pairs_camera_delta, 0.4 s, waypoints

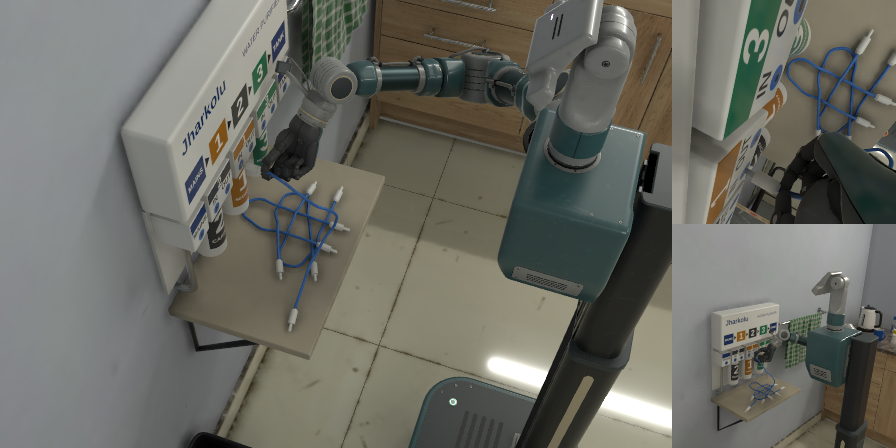R -138 -89 1576, -62 71 -33, 0 42 91, 0, tips 18 38 106, 19 52 108, 7 45 62, -10 43 56, -22 42 51. Camera 1436, 1 -60 -80

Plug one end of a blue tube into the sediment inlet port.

position x=-16 y=-8 z=+2 rotation rx=-0.1 ry=+0.6 rz=+0.7 thumb thumb_x=+3 thumb_y=+22 thumb_z=-15 index index_x=+5 index_y=-22 index_z=-17 middle middle_x=+0 middle_y=+0 middle_z=+0 ring ring_x=+0 ring_y=+0 ring_z=+0 little little_x=+0 little_y=+0 little_z=+0
